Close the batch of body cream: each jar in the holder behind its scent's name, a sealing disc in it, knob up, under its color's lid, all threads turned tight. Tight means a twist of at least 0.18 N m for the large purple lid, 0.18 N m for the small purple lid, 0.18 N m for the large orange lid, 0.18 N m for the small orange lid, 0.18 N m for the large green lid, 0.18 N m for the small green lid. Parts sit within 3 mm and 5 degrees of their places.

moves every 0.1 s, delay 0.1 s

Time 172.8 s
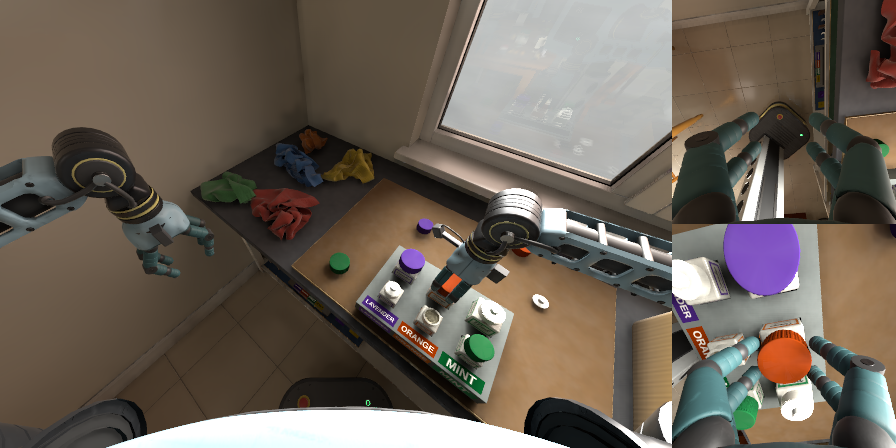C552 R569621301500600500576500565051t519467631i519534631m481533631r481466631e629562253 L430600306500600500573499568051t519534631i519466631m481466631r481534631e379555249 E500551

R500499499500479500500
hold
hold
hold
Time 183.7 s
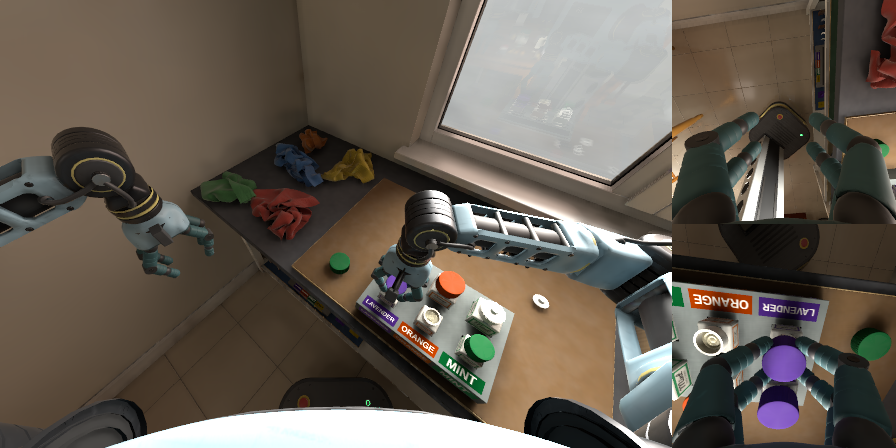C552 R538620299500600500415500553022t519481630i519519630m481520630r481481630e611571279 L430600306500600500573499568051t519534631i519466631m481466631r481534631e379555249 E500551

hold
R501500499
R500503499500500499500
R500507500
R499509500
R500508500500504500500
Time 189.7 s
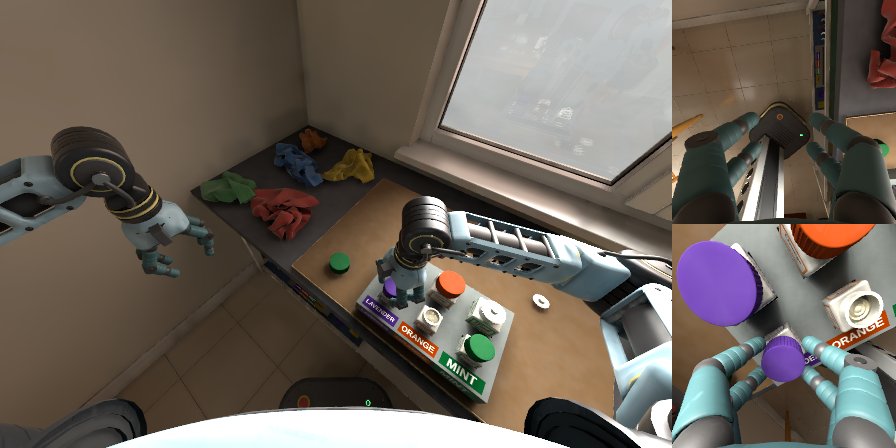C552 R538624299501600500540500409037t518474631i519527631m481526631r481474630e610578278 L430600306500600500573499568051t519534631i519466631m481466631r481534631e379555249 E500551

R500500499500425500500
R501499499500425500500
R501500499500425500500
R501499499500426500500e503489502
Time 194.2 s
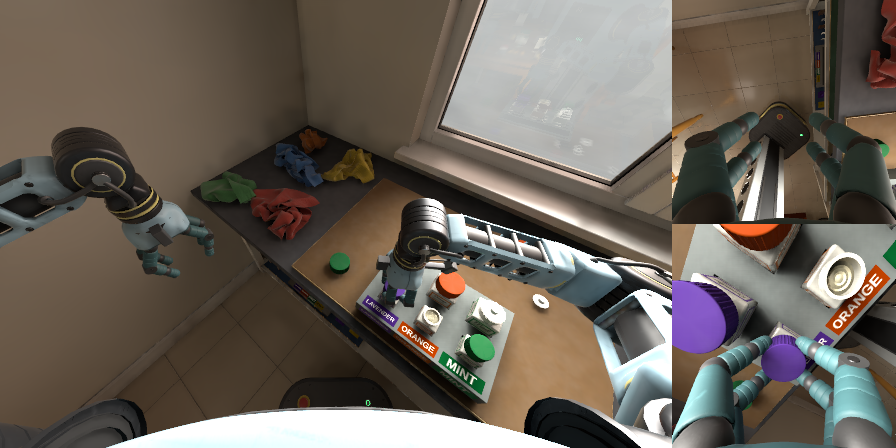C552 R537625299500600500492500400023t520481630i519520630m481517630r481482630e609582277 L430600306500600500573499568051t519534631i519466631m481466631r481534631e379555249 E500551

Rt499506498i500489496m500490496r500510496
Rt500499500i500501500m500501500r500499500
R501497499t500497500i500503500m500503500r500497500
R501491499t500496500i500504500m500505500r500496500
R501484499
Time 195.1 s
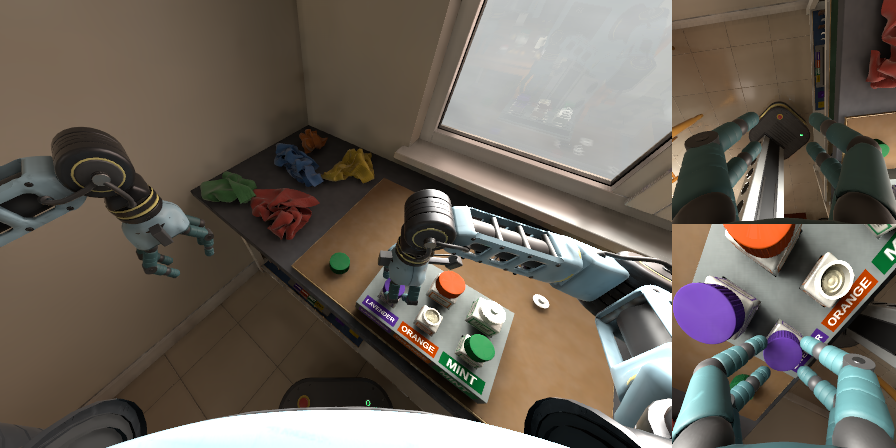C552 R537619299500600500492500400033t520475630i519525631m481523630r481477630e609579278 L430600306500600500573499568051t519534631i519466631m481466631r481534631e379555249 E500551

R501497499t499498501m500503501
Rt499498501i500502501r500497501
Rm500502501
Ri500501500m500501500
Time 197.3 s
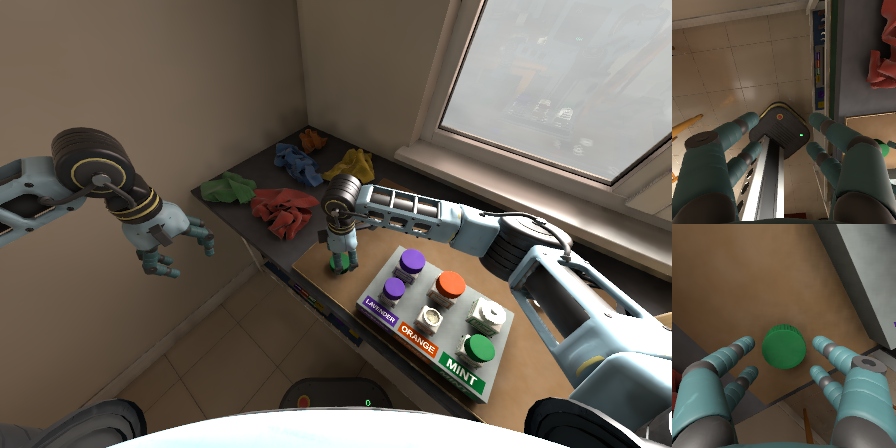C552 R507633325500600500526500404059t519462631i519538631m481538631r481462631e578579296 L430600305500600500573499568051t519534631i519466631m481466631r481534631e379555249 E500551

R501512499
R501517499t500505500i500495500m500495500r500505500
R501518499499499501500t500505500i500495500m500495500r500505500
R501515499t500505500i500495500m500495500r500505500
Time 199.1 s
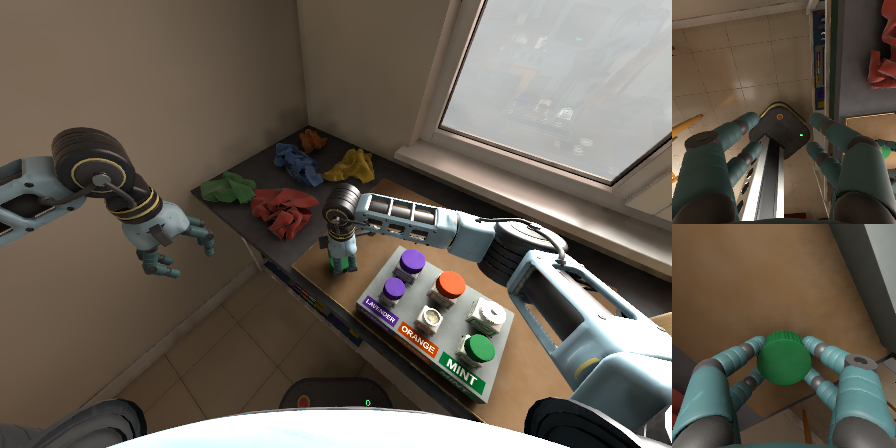C552 R507638324500600500527500404035t520475630i519527631m481527630r481473630e578580295 L430600305500600500573499568051t519534631i519466631m481466631r481534631e379555249 E500551

R501436499
R501434499
R501436499e499466509
R501441498e499465508
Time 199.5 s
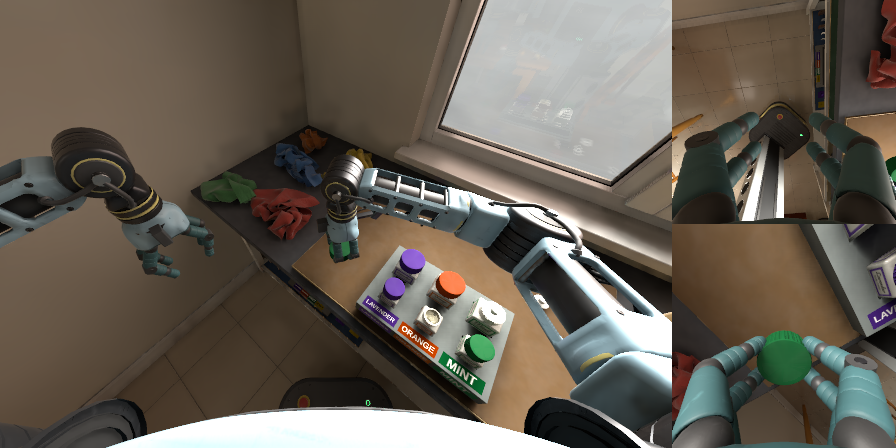C552 R507620325500600501527501404035t520475630i519527631m481527630r481473630e579573297 L430600305500600500573499568051t519534631i519466631m481466631r481534631e379555249 E500551

R501450499e499463507
R501460498e499466505
R501474499e499476503
Re498486502
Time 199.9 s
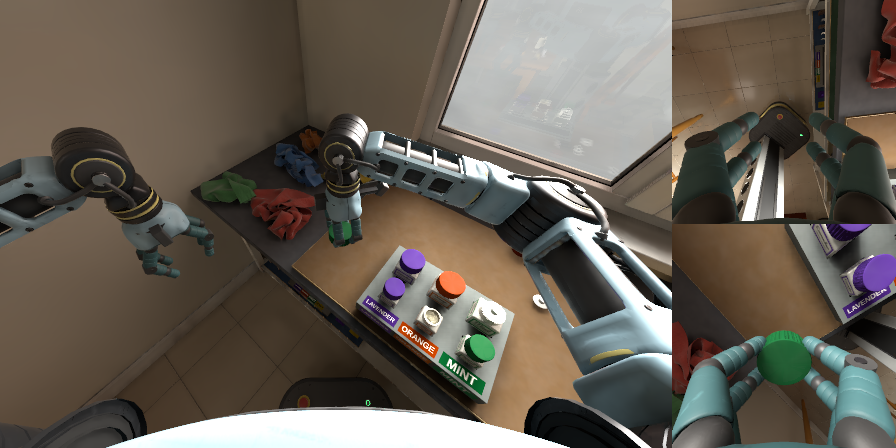C552 R507604324500600501527501404035t520475630i519527631m481527630r481473630e579562299 L430600305500600500573499568051t519534631i519466631m481466631r481534631e379555249 E500551

hold
hold
hold
hold
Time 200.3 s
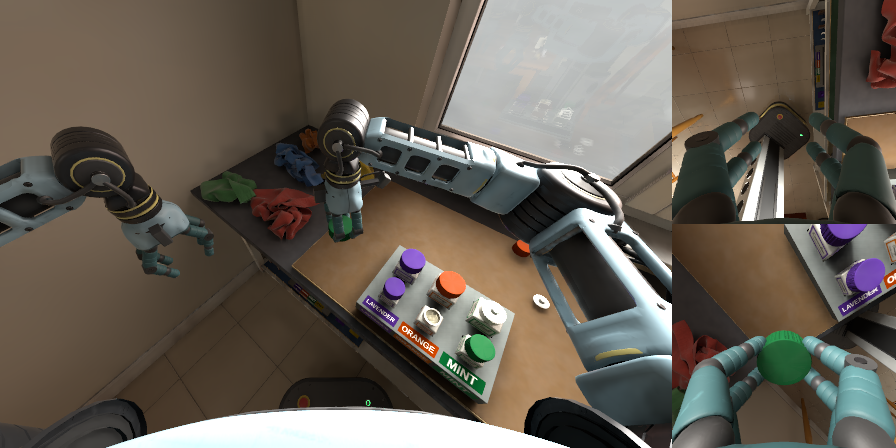C552 R507600324500600500527500404035t520475630i519527631m481527630r481473630e579559300 L430600305500600500573499568051t519534631i519466631m481466631r481534631e379555249 E500551

B497497496
B490488487
B481478476
B477474471
B482479477
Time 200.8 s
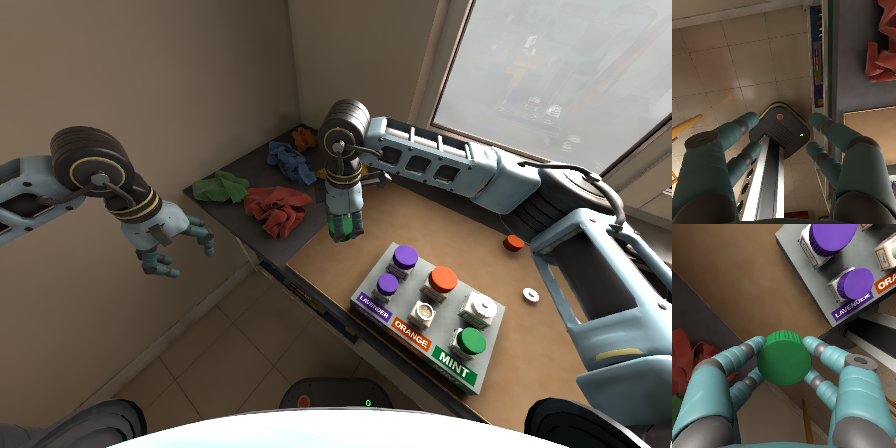C552 R508600324501600500527500404035t520475630i519527631m481527630r481473630e583558296 L431600305501600500573499568051t519534631i519466631m481466631r481534631e383555248 E500551

hold
hold
hold
hold
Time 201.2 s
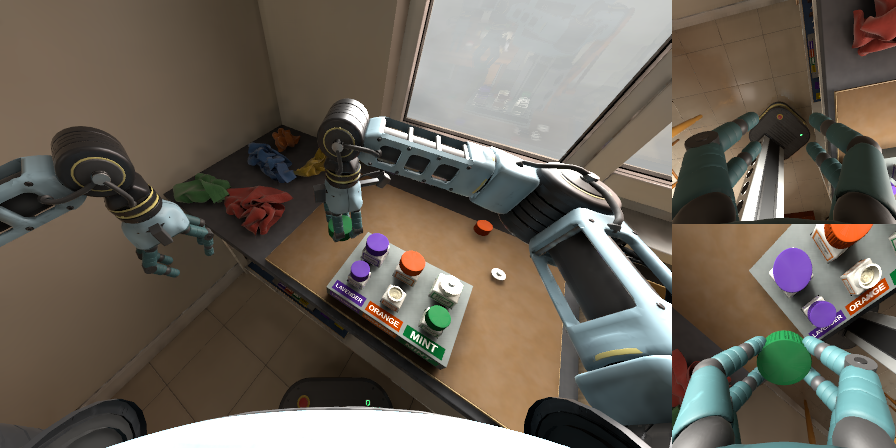C552 R507600325499600500527501404035t520475630i519527631m481527630r481473630e576559301 L430599306500600501573500568051t519534631i519466631m481466631r481534631e377555250 E500551

hold
hold
hold
hold
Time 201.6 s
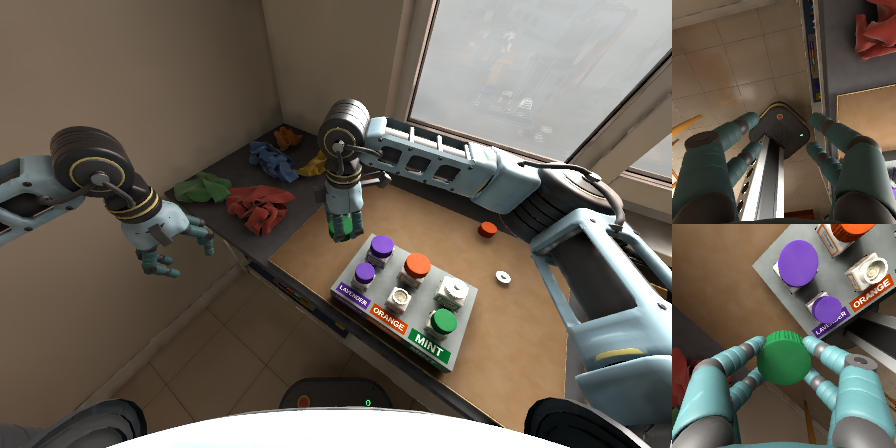C552 R507600324500600500527500404035t520475630i519527631m481527630r481473630e579559300 L430600305500600500573499568051t519534631i519466631m481466631r481534631e379555249 E500551

hold
hold
hold
hold
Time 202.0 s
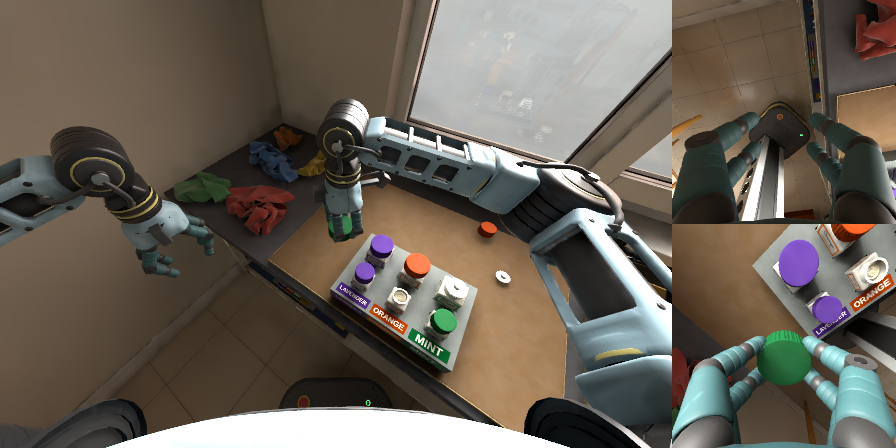C552 R507600324500600500527500404035t520475630i519527631m481527630r481473630e579559300 L430600305500600500573499568051t519534631i519466631m481466631r481534631e379555249 E500551

hold
hold
R511502495500486500500i501466485m501466486r501534486
R522504491500470500500i501466485m501466486r501534486
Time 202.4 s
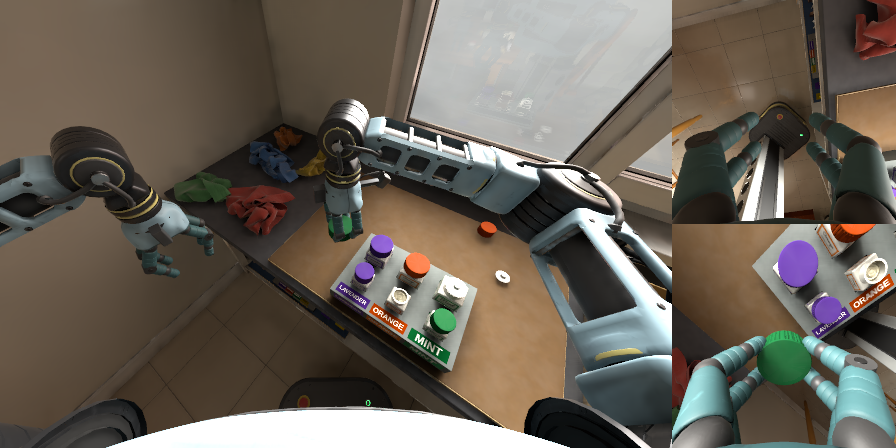C552 R507600324500600500527500404035t520475630i519527631m481527630r481473630e579559300 L430600305500600500573499568051t519534631i519466631m481466631r481534631e379555249 E500551

R537506485500451500500i501465485m501466486r501534486
R548507481500437500500i501465485m501466486r501534486
R554507479500428500500i501466485m501467486r501534486
R557507477500423499500i501466485m501467486r501534486
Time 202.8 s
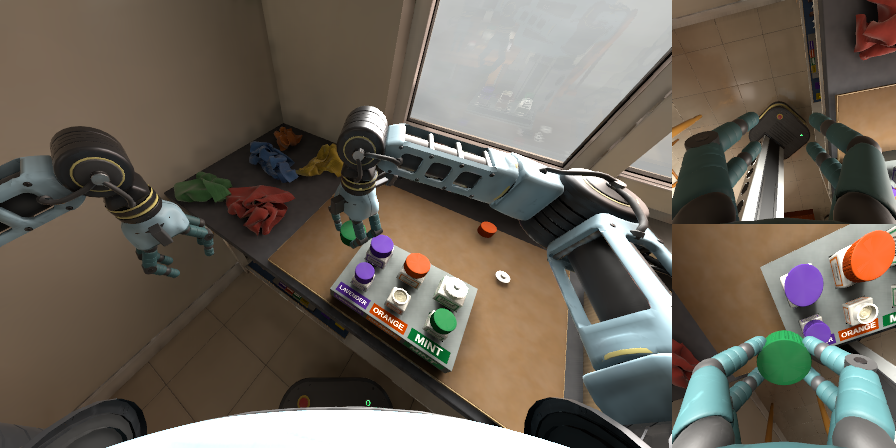C552 R514601322500600500556501417035t520475630i519527631m481527630r481473630e588560297 L430600305500600500573499568051t519534631i519466631m481466631r481534631e379555249 E500551

R557507477499421499500i501466485m501467486r501534486
R558507477499421499500i501466485m501467486r501534486
R558507477499421499500i501466485m501467486r501534486
R558507477500421500500i501466485m502467486r501534486
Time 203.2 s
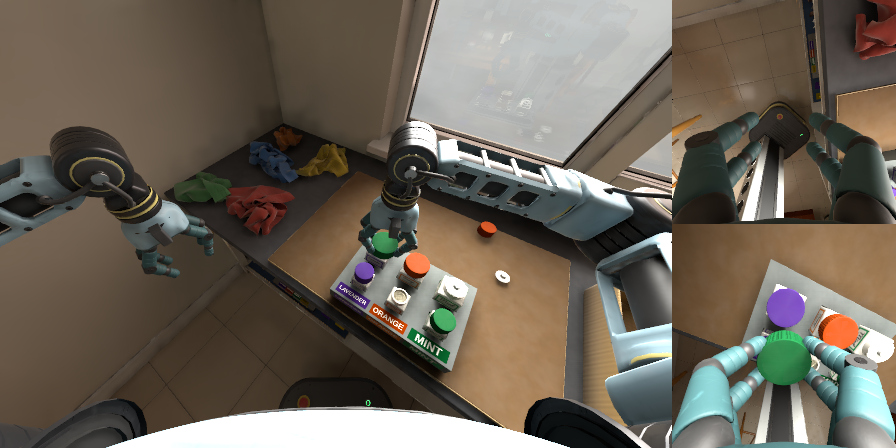C552 R531604316500600500598500482035t520475630i519527631m481527630r481473630e604561288 L430600305500600500573499568051t519534631i519466631m481466631r481534631e379555249 E500551

R558508477500421500500i502466485m502466486r502534486
R558510477500420500500i502466485m502466486r502534486
R557512477500420499500i502466485m502467486r502534486
R556514477500421499500i502466485m502467486r502534486
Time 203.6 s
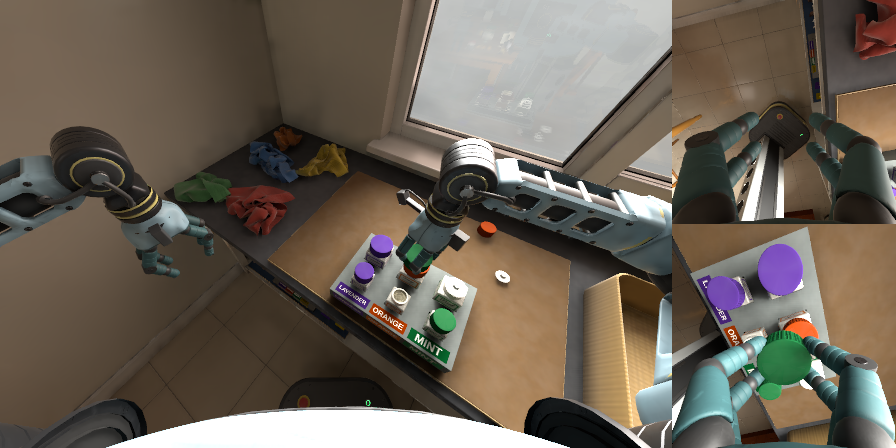C552 R548606309499600500579500561035t520475630i519527631m481527630r481473630e618561274 L430600306500600500573499568051t519534631i519466631m481466631r481534631e379555249 E500551

R551517479500421499500i502466485m502466486r502534486
R545519482500423499500i502466485m502466486r502534486
R534522486500432499500i502466485m502466486r502534486
R523522490500445499500i502466485m502466486r502534486
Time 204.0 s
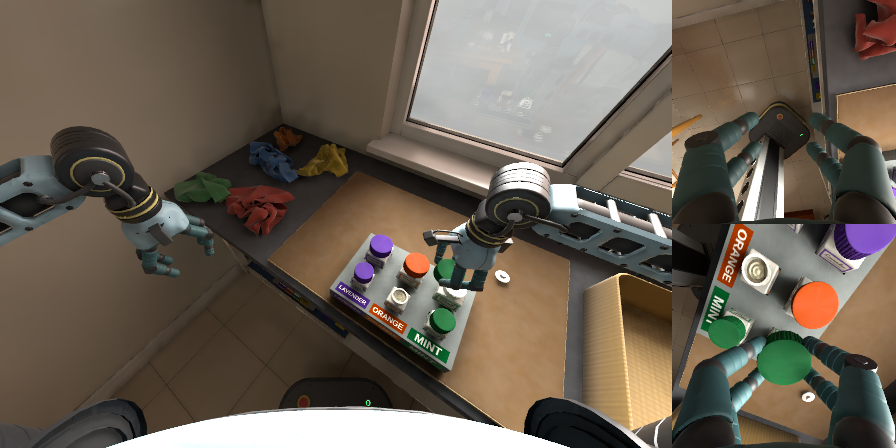C552 R566611302499600500497500600035t520475630i519527631m481527630r481473630e628559256 L430600306500600500573499568051t519534631i519466631m481466631r481534631e379555249 E500551

R513516494500464499500i502466485m502466486r502534486
Ri502465485m502466486r502534486
Ri502465485m502466486r502534486
R501501499i502466485m502466486r502534486
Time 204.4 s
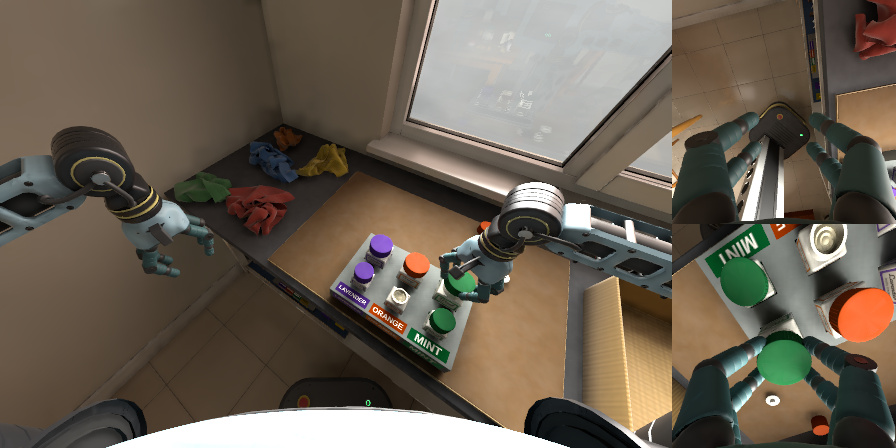C552 R572617300500600500451500587035t520475630i519527631m481527630r481473630e630559250 L430600306500600500573499568051t519534631i519466631m481466631r481534631e379555249 E500551

Ri502466485m502466486r502534486
Ri502466485m502466486r502534486
R500500499i502466485m502466486r502534486
R499503499i502466485m502466486r502534486
R498507499499500500500t498519494i502466485m502466486r502534486
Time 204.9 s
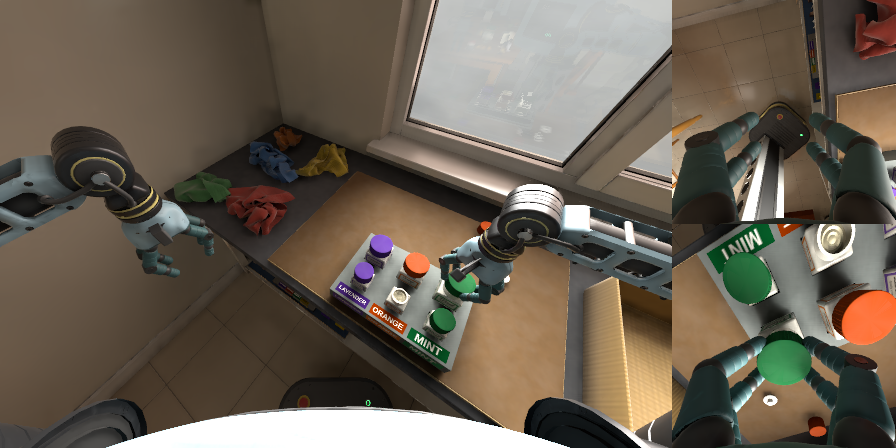C552 R572618300500600500449500586035t520475630i519527631m481527630r481473630e630559249 L430600306500600500573499568051t519534631i519466631m481466631r481534631e379555249 E500551

R498509499i502466485m502466486r502534486
R499508499499504500500i502466485m502466486r502534486
R500506499500522500500i502466485m502466486r502534486
R500504499500544500500i502466485m502466486r502534486
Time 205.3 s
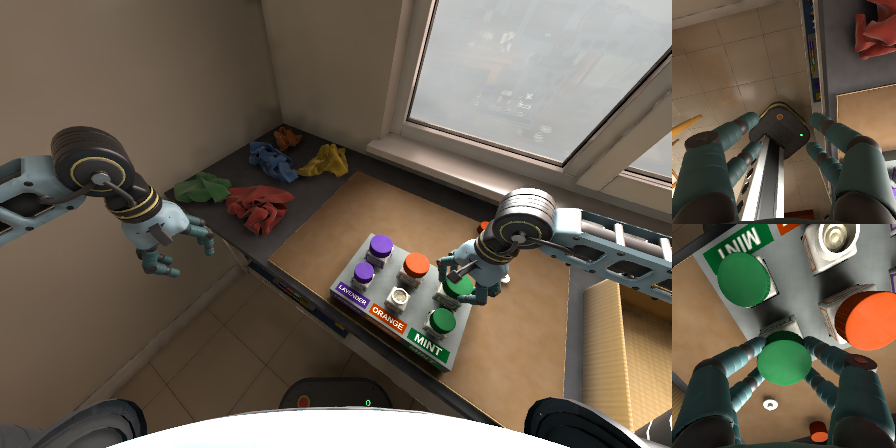C552 R572620300500600499451501587036t519475630i519526630m481527631r481473630e630559250 L430600306500600500573499568051t519534631i519466631m481466631r481534631e379555249 E500551

R500503500500562500500i502466485m502466485r502534485
R500502500500569500500i502466485m502466485r502534485
R501501500500560500500i502466485m502466485r502534485
R501501500500546500500i502466485m502466485r502534485
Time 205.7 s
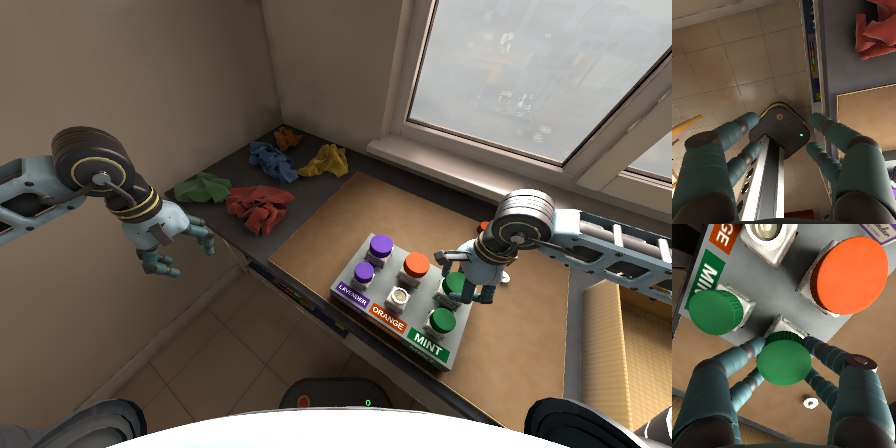C552 R572620300500600500508500600035t519475630i519526630m481526630r481473630e630560251 L430600306500600501573499568051t519534631i519466631m481466631r481534631e379555250 E500551

R501501500500535500500i502466485m502466485r502534485
R500500499500529500500i502466485m502466485r502534485
R500501499500527500500i502466485m502466485r502534485
R500501499500528500500i502466485m502466485r502534485
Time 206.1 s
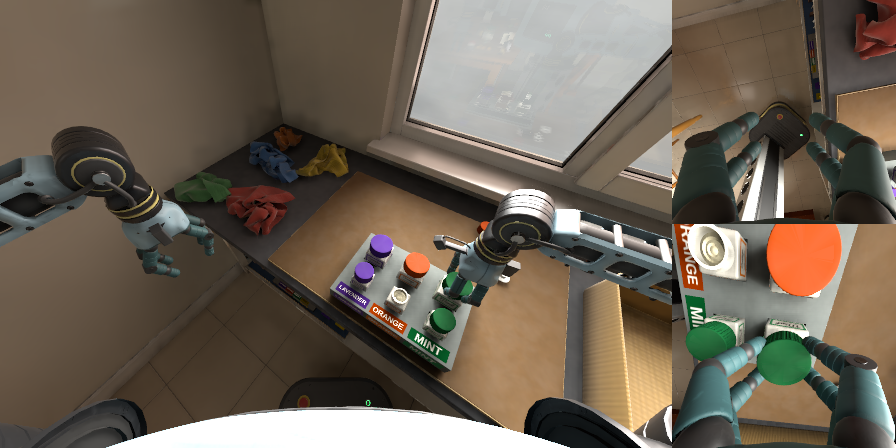C552 R572620300500600499546500589035t519475630i519526630m481527630r481473630e630560250 L430600306500600500573499568051t519534631i519466631m481466631r481534631e379555250 E500551

R500501499500540500500i502466485m502466485r502534485
R500501499500552500500i502466485m502466485r502534485
R500500499500552500500i502466485m502466485r502534485
R500501499500543500500i502466485m502466485r502534485
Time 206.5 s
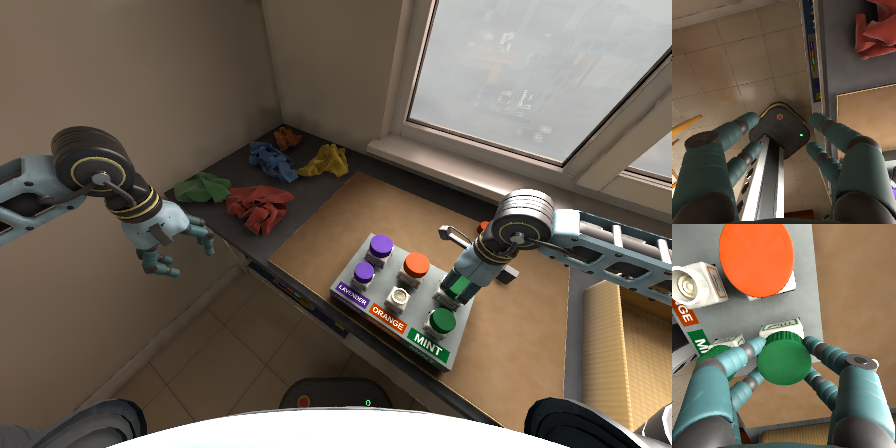C552 R572620300500600499578500562035t519475630i519526630m481527630r481473630e630560250 L430600306500600500573499568051t519534631i519466631m481466631r481534631e379555250 E500551

R500501499500534500500i502466485m502466485r502534485
R500500499500528500500i502466485m502466485r502534485
R500501499500526500500i502466485m502466485r502534485
R500501499500528500500i502466485m502466485r502534485
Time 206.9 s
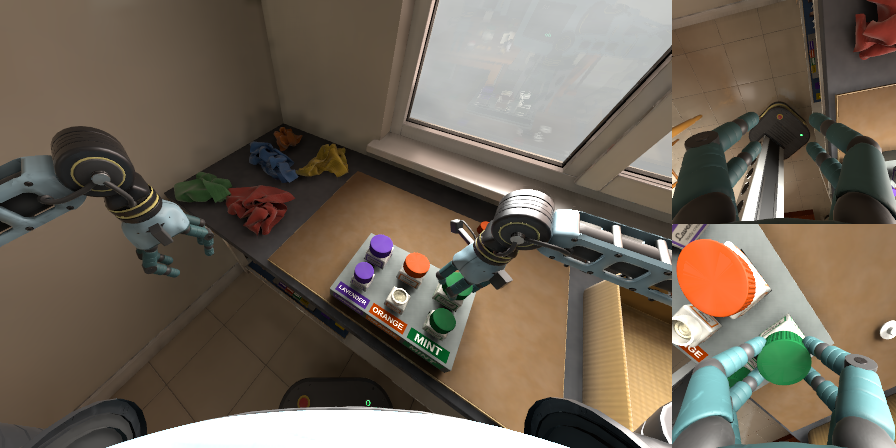C552 R572620300500600499595500532035t519475630i519526630m481527630r481473630e630560250 L430600306500600500573499568051t519534631i519466631m481466631r481534631e379555250 E500551

R500501499500540500500i502466485m502466485r502534485
R500501499500554500500i502466485m502466485r502534485
R500501499500566500500i502466485m502466485r502534485
R500501499500572500500i502466485m502466485r502534485
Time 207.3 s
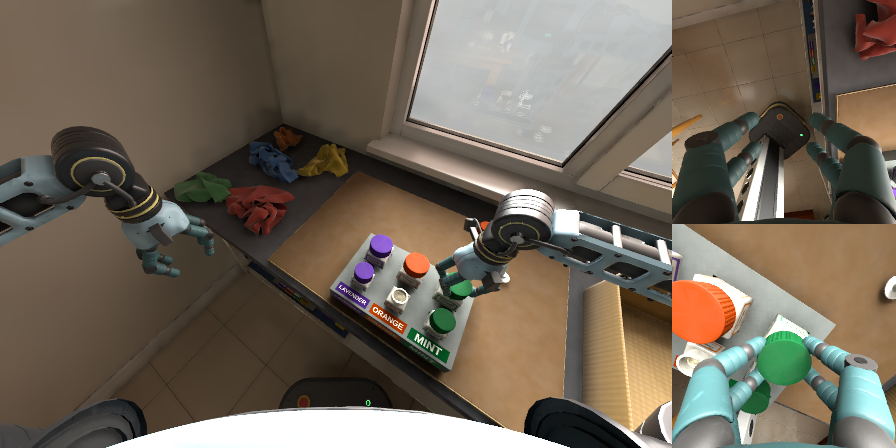C552 R572620300500600499599500486035t519475630i519526630m481527630r481473630e630561250 L430600306500600500573499568051t519534631i519466631m481466631r481534631e379555249 E500551

R500501499500575500500i502466485m502466485r502534485
R500501499500576500500i502466485m502466485r502534485
R500501499500576500500i502466485m502466485r502534485
R500501499500576499500i502466485m502466485r502534485
